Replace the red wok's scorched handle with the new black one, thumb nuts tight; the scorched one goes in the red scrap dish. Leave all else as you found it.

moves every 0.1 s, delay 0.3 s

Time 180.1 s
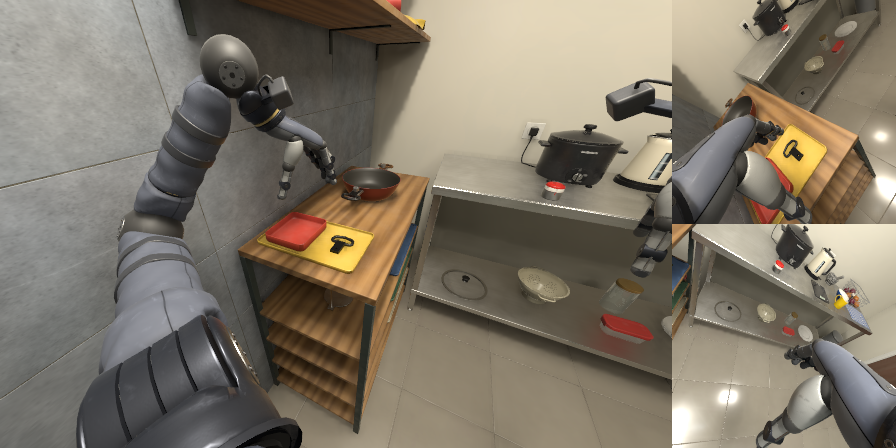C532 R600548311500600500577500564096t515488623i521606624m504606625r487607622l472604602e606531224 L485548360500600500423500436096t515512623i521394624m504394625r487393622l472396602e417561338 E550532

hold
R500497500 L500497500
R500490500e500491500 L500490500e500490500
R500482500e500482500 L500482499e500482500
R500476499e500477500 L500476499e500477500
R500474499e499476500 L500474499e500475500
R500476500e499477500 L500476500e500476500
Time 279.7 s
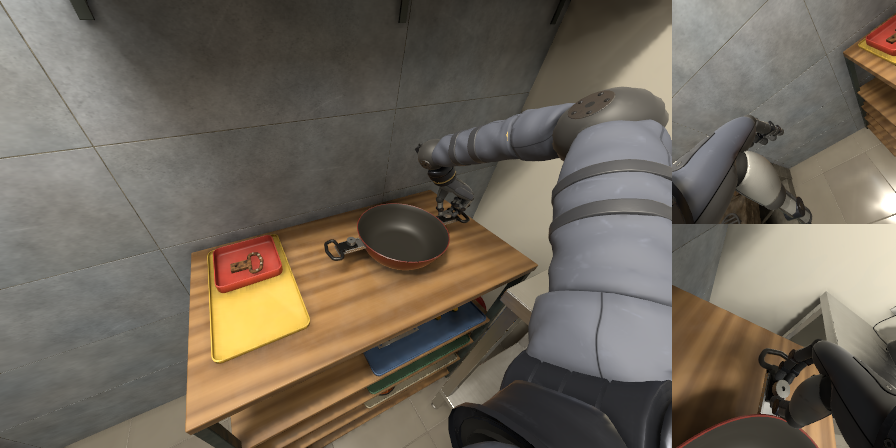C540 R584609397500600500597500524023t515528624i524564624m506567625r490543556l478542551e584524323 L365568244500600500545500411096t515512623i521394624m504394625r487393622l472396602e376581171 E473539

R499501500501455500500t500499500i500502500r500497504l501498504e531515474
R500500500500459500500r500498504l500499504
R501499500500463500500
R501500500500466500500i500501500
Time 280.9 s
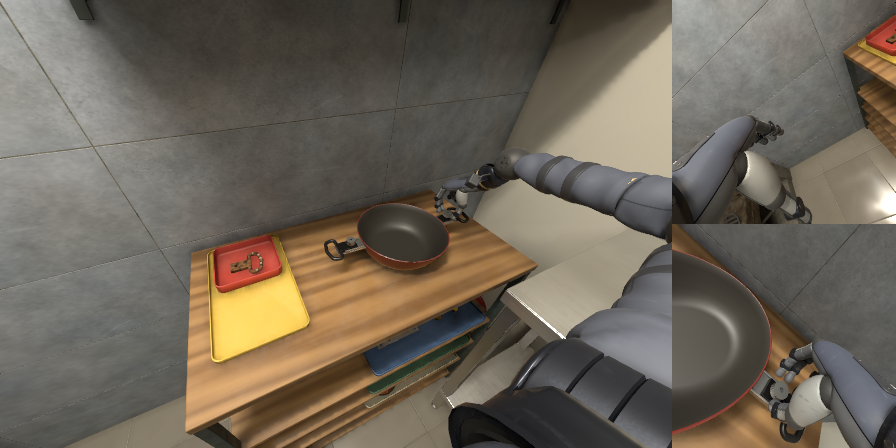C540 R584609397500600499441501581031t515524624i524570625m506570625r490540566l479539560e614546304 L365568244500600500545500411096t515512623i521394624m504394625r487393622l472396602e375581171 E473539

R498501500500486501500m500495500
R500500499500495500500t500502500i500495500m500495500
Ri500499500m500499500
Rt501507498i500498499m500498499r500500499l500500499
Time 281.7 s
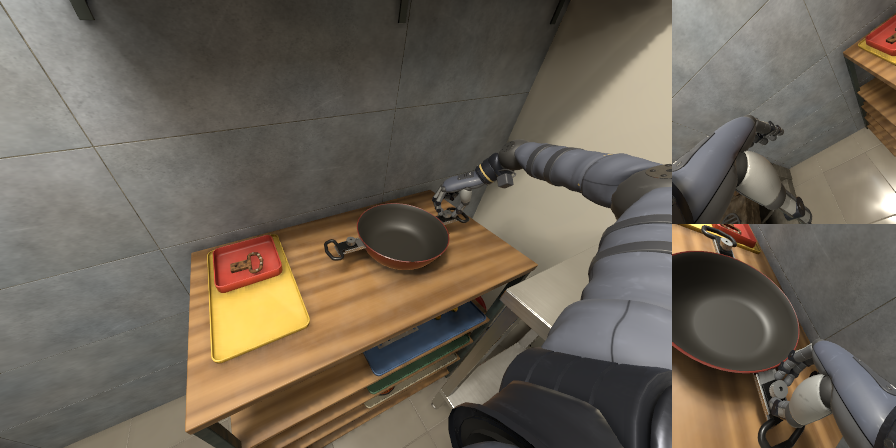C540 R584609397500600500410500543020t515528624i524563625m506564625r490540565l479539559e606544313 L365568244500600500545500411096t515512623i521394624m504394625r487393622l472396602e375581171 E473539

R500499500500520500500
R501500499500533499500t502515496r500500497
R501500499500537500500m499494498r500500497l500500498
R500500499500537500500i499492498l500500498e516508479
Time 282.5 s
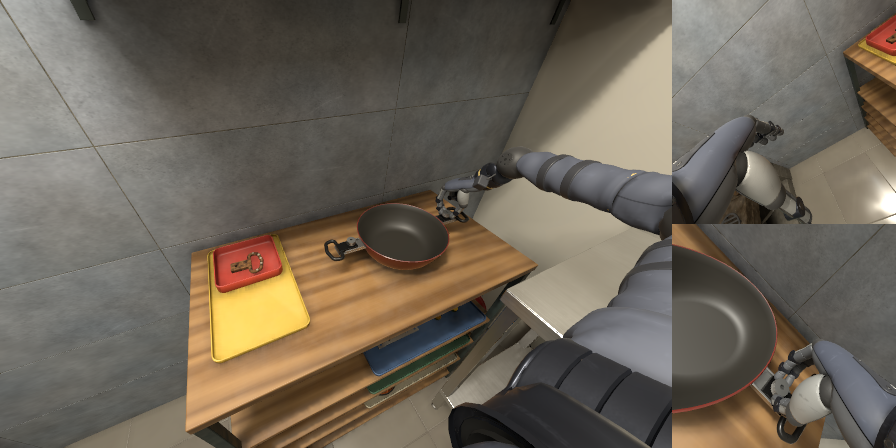C540 R584609397500600499452501588016t514532624i524563625m506562624r490540558l479540553e616547301 L365568244500600500545500411096t515512623i521394624m504394625r487393622l472396602e375581171 E473539

R500500500499532500500t504515495r499501499l500501499e483471510
R500500499499536500500e490493510
R501500499500542500500e492504513
R501500500500546500500r500502499
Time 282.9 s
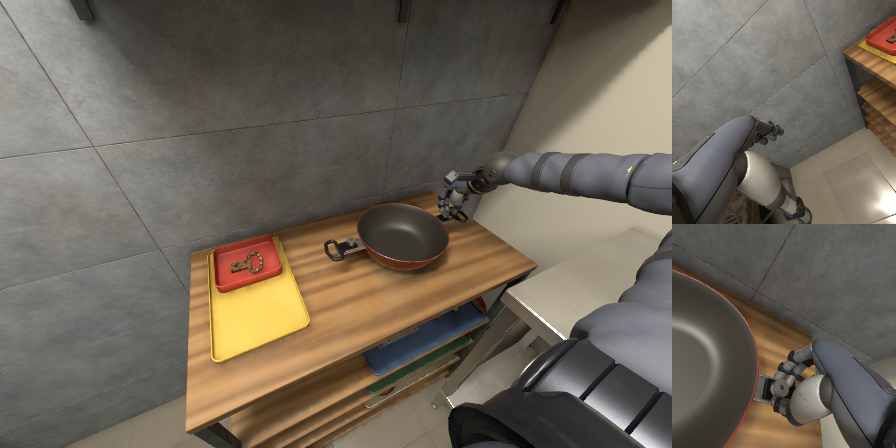C540 R584609397500600500500500600016t514531624i524562625m506562624r491541557l479541551e611531303 L365568244500600500545500411096t515512623i521394624m504394625r487393622l472396602e376581171 E473539

R501499500500551500500
R500499500500554500500
R500500500500555500500
R500499500500555500500
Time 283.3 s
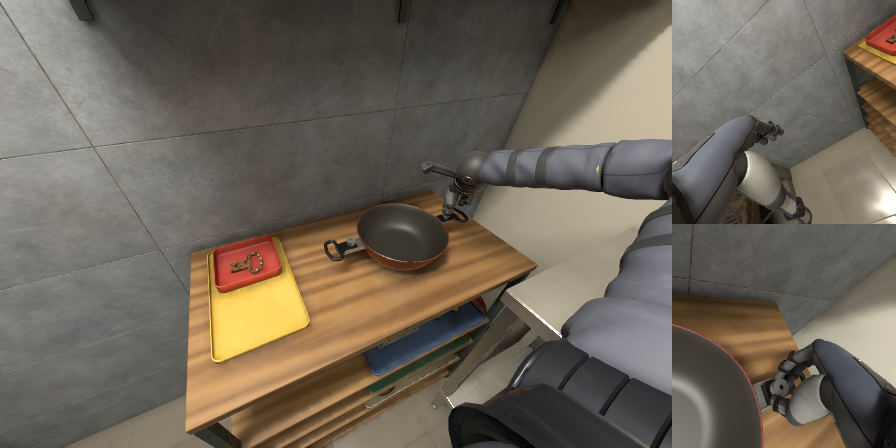C540 R584609397500600499560501580016t515531624i524563625m506561624r490542556l478542551e601528312 L365568244500600500545500411096t515512623i521394624m504394625r487393622l472396602e375581171 E473539

R500499499500555500500
R499500499500547500500t501509498i499495499m500497499
R499499500500527500500t500502500i500499500m500499500
R499499500500501501500t500499500i500501500m500501500
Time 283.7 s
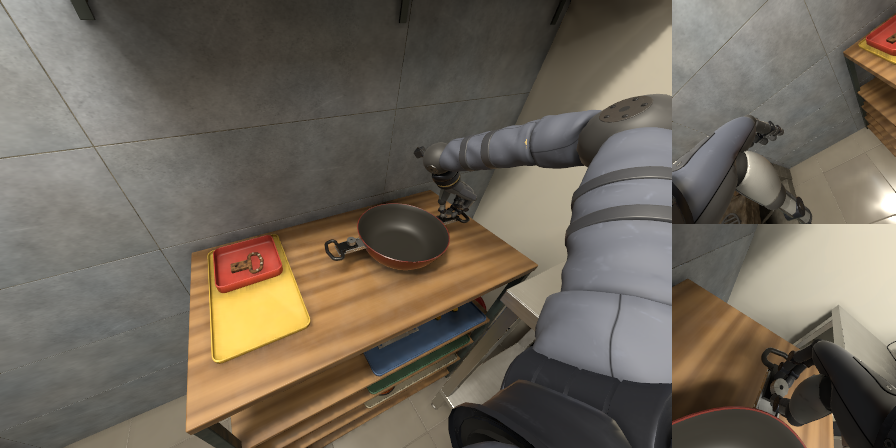C540 R584609397500600500598500520016t515531624i524563625m506561624r490543556l478542551e586527323 L365569244500600500545500411096t515512623i521394624m504394625r487393622l472396602e376581171 E473539

R500500500500472501500t500497500i500502500m500502500
R501500500500452500500t500496500i500503500m500503500
R500499500500446500500t500495500i500505500m500505500r500499501l500499501
R500500500500446500500t500496500m500505500r500499502
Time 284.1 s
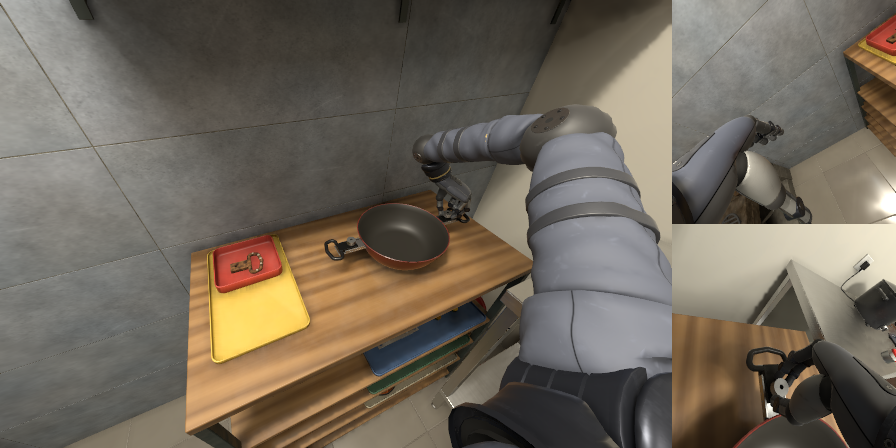C540 R584609397500600500599500485019t515530624i524565626m506563625r490543556l478542551e580529327 L365569244500600500545500411096t515512623i521394624m504394625r487393622l472396602e376581171 E473539

R500501500500446500500t500497500r500499505l501498505e547508465
R500501500500447501500r500499504l501499504
R500500500500451501500r500499507e538522469
R500500500501455500500l500499505e527519475
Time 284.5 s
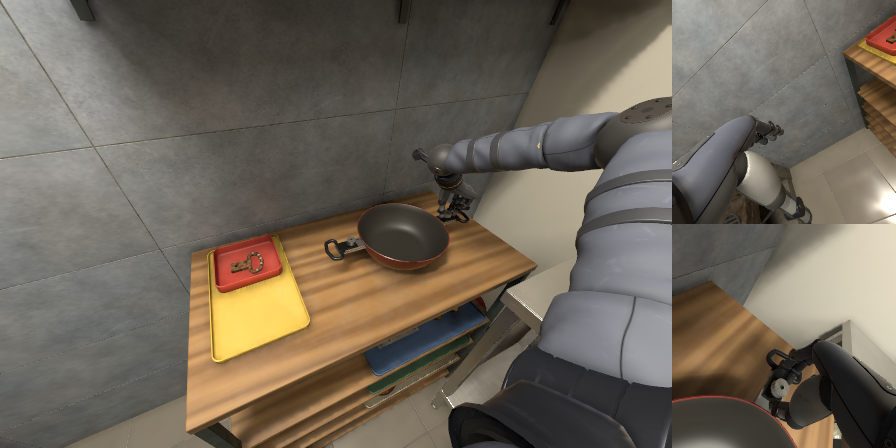C540 R584609397500600500579500562029t515525624i524569626m506568625r490542557l478541552e600528313 L365569244500600500545500411096t515512623i521394624m504394625r487393622l472396602e376581171 E473539

R500500500501460500500r500499505
R500500501500465500500r500500502
R501500501500467499500r500500501
R501501500500466499500
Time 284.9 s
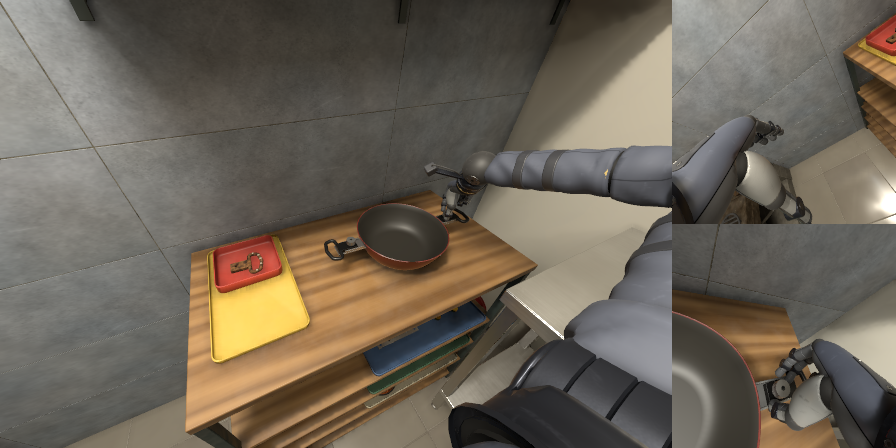C540 R584609397500600500517500598030t515524624i524570626m506569625r490541564l479539557e613537302 L365568244500600500545500411096t515512623i521394624m504394625r487393622l472396602e375581171 E473539

R501501500500466500500
R502501500500466500500
R502500500500465499500
R500499501500464499500
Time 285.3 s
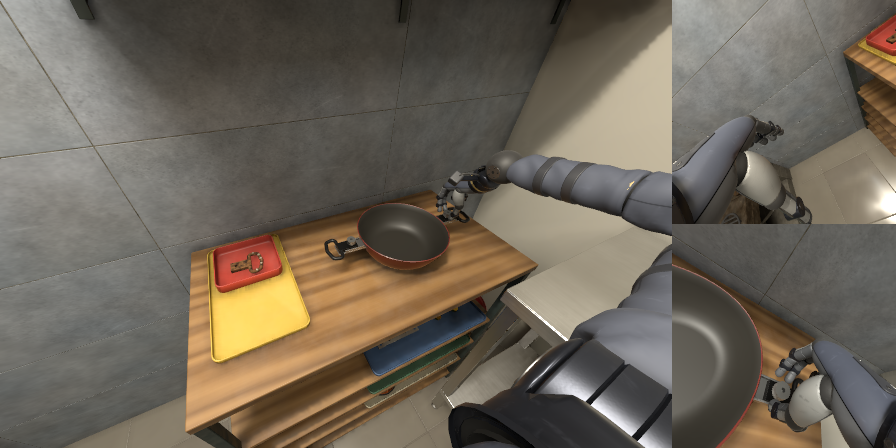C540 R584609397500600500473500596030t515524624i524570626m506569625r490541566l478539559e617546300 L365568244500600500545500411096t515512623i521394624m504394625r487393622l472396602e375581171 E473539

R498499501500464500500
R498499501501468501500t500504500i500493499m500496500
R499500500501481501500
R499501499500492501500t500504500
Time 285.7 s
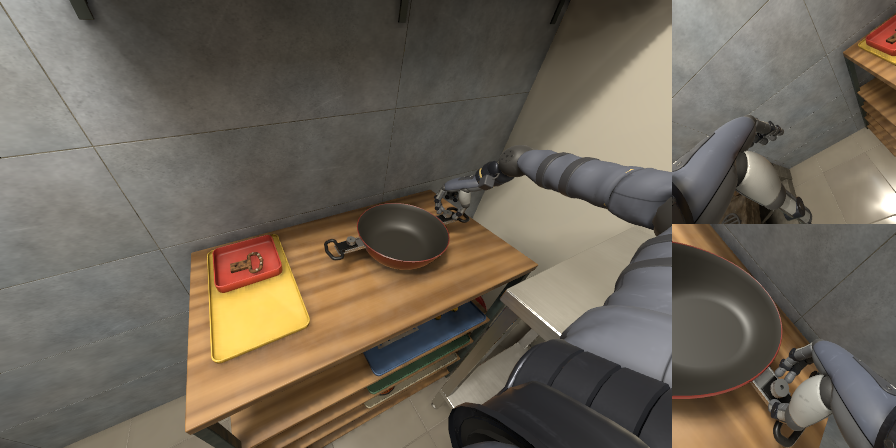C540 R585609397501600499424501565030t515524624i524570626m506569625r490541566l478539559e610544309 L365568244500600500545500411096t515512623i521394624m504394625r487393622l472396602e375581171 E473539

R500500499t500499500i499496500m501496500
Rm501496500
Rt501503499i499500500m501500500
Rt501511498i499497499m500498499r500500498l501501498
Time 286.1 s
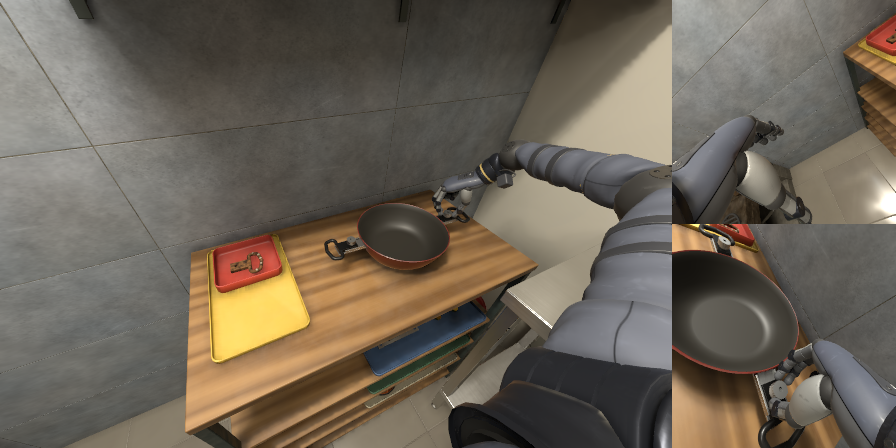C540 R584609397499600500410499543023t515527624i524563625m506565625r490541566l478539559e606544313 L365568244500600500545500411096t515512623i521394624m504394625r487393622l472396602e375581171 E473539

R500500500t502518496i499494498m499495498r500500497
R500500500500501500500t502518495m499494497l501501497
R500500500500514499500i499492498m499494498r500500497l501500497
R500500500500529499500i499491497r500500497
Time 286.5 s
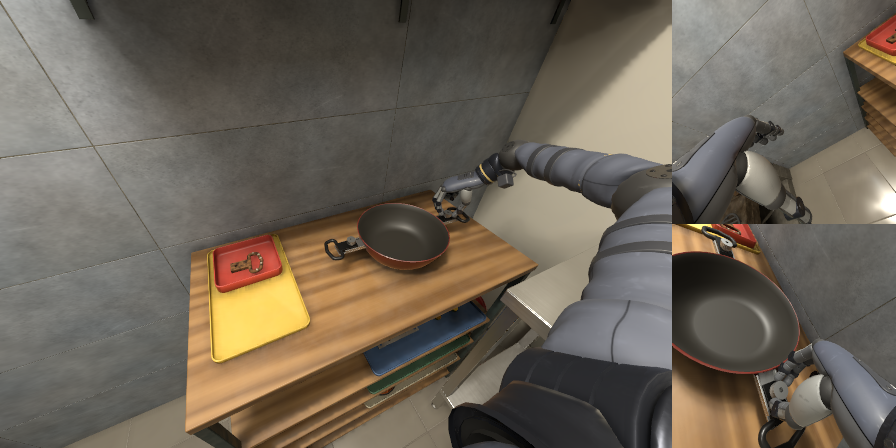C540 R584609397500600500410500543021t515527624i523562625m507563625r490541565l479539559e606544313 L365568244500600500545500411096t515512623i521394624m504394625r487393622l472396602e375581171 E473539

R500500500500537500500t502513497i499492498m500496499l500500498
R500500500500537500500r500500497l500500498
R499500500500536500500t502514496i499491497m500494498l500500498e512503483
R499500501500535500500t502515496r500501497l500501498e502481492
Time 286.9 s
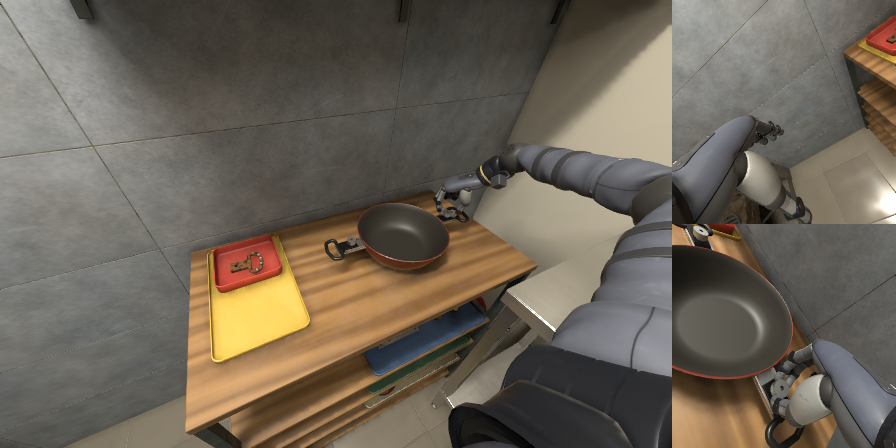C540 R584609397501600500422501562016t515530624i523562625m506562624r490541562l479539556e611544308 L365568244500600500545500411096t515512623i521394624m504394625r487393622l472396602e376581171 E473539

R500500501501534500500l500501498
R500499500500533500500r499501498e481451508
R500499500500532500500
R500500500500533500500t504515495i498492497r499501499l500501499e481475512
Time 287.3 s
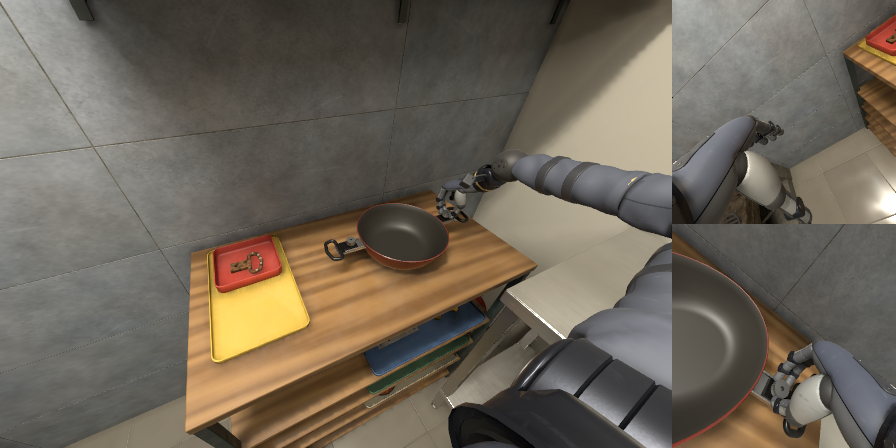C540 R584609398500600500471500596016t514530624i524561625m506561624r491541558l479540553e614539301 L365568244500600500545500411096t515512623i521394624m504394625r487393622l472396602e375581171 E473539

R500500500500537501500e491500511
R501500500500541501500e489503515
R501499500500546500500
R500499500500552500500
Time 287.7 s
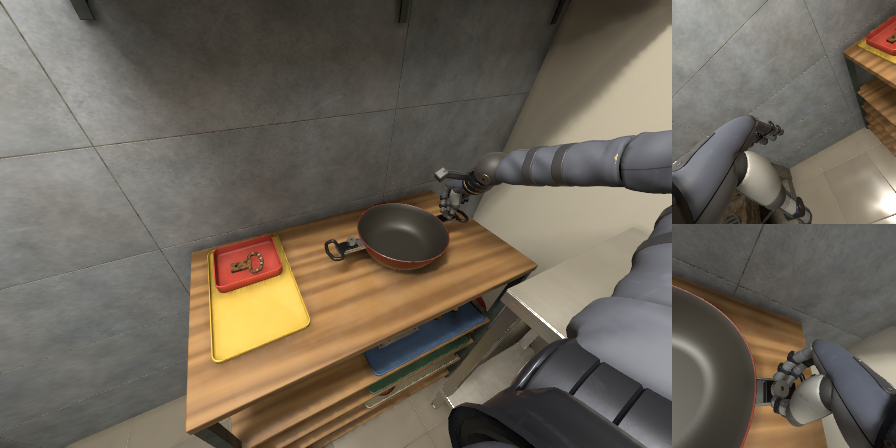C540 R584609397500600500521500598016t514531624i524561625m506562625r490542557l478541551e607528306 L365569244500600500545500411096t515512623i521394624m504394625r487393622l472396602e376581171 E473539

R499499500500555500500t502512497i498492498m500497499r500501499
R500499500500555500500i498493498
R500499500500555500500t502513496i498492497m500496498
R499500499500555500500i499492497
